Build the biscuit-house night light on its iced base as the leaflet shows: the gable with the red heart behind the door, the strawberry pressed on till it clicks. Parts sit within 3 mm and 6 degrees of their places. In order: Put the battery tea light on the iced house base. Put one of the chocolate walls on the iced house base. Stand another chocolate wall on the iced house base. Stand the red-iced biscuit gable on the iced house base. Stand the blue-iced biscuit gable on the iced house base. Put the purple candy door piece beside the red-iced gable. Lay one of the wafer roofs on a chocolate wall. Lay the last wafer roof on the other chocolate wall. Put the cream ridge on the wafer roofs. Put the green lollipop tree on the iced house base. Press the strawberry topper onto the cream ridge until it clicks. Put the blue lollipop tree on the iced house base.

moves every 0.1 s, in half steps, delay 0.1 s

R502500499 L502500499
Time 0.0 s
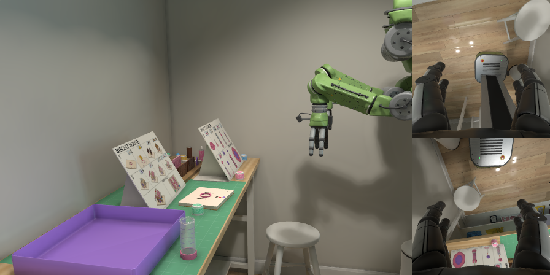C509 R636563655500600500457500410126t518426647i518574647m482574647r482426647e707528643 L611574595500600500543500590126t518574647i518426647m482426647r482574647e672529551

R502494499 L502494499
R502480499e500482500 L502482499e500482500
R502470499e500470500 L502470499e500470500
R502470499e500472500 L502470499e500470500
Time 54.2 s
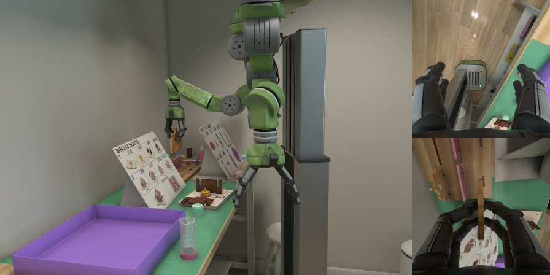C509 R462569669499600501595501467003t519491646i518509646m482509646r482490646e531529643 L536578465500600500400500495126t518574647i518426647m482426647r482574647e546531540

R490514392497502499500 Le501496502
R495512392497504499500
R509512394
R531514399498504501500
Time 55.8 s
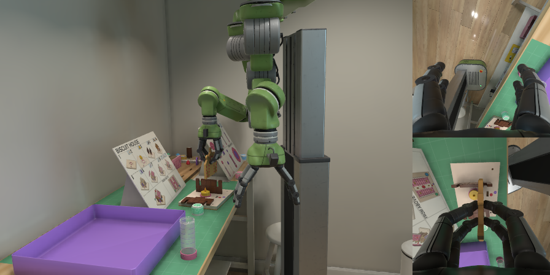C509 R503583601499600501592501461003t519491646i518509646m482509646r482490646e557541653 L536578465500600500400500495126t518574647i518426647m482426647r482574647e546531540

hold
hold
hold
hold
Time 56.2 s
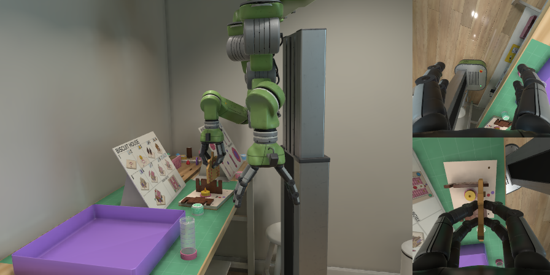C509 R504586600500600500592500460003t519491646i518509646m482509646r482490646e556542654 L536578465500600500400500495126t518574647i518426647m482426647r482574647e546531540

hold
R499502503
hold
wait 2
R503508501500496500500
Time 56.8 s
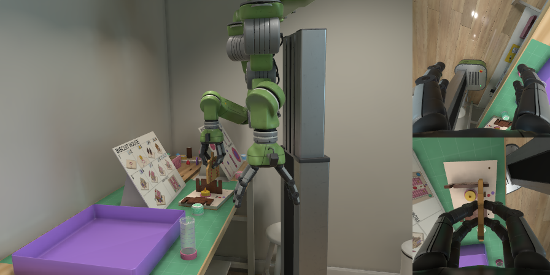C509 R504587600500600500592500460003t519491646i518509646m482509646r482490646e557542654 L536578465500600500400500495126t518574647i518426647m482426647r482574647e546531540

R504520500
R504526500500498500500
R501528502
R501530502
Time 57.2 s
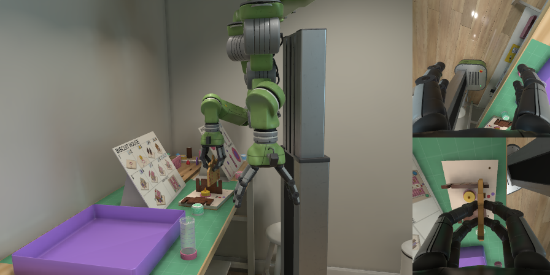C509 R505590600500600500593500462003t519491646i518509646m482509646r482490646e557543654 L536578465500600500400500495126t518574647i518426647m482426647r482574647e546531540

R501530502
R501528502
R501528502
R500530500
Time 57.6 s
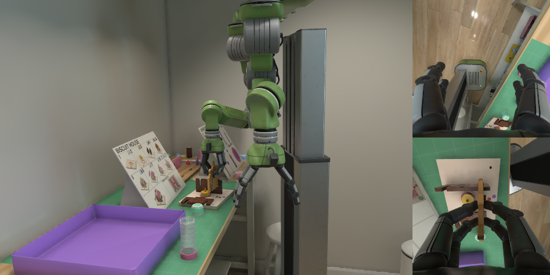C509 R505597600500600501593500462003t519491646i518509646m482509646r482490646e558544655 L536578465500600500400500495126t518574647i518426647m482426647r482574647e546531540

R500530500
R501526502
R501520502
R501512502
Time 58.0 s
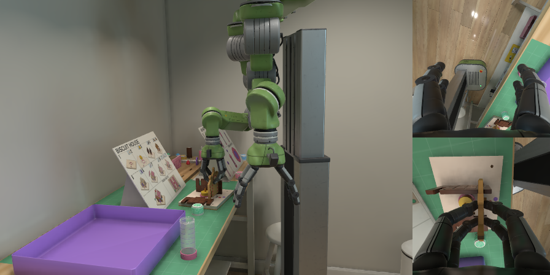C509 R505603600500600501593500462003t519491646i518509646m482509646r482491646e558545655 L536578465500600500400500495126t518574647i518426647m482426647r482574647e546531540

R500510500m500482491
hold
hold
R500500500
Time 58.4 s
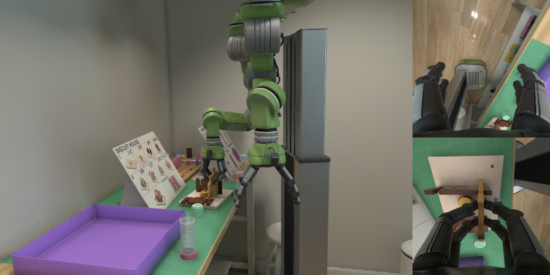C509 R505604600499600500593501462003t519491646i518509646m482509646r482491646e558545656 L536578466500600500400500495126t518574647i518426647m482426647r482574647e546531540

R500488500
R499474498
R500462500
R501458502
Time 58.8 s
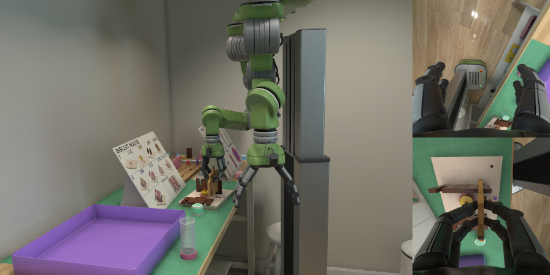C509 R505600600500600500593500462003t519491646i518509646m482509646r482491646e558545655 L536578465500600500400500495126t518574647i518426647m482426647r482574647e546531540

R501456502
R500456500
R501460502
R500466500
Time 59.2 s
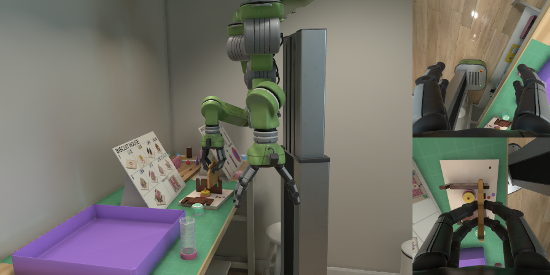C509 R505591600500600500593500462003t519491646i518509646m482509646r482491646e557543655 L536578465500600500400500495126t518574647i518426647m482426647r482574647e546531540

R500474500
R500486500
hold
hold
